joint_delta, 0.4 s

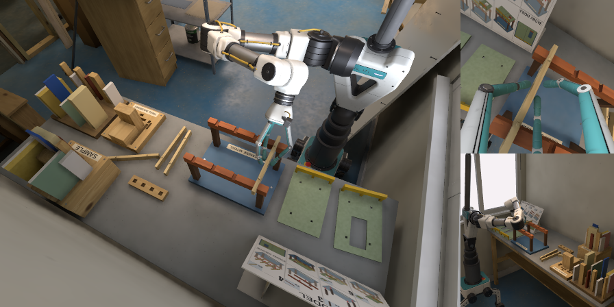R joints 113 64 -83 130 -101 84 -27, 520 -178 202, 57 7 -82, 9 -100 -3, 29, tips 0 -21 199, 18 10 199, -18 11 199. Torso joints 251. Base. Camera 918 -46 927, -43 -30 -85, -51 86 -5

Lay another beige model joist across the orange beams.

R521558532473553517413500t500500500i500500500m500500500 B500500500
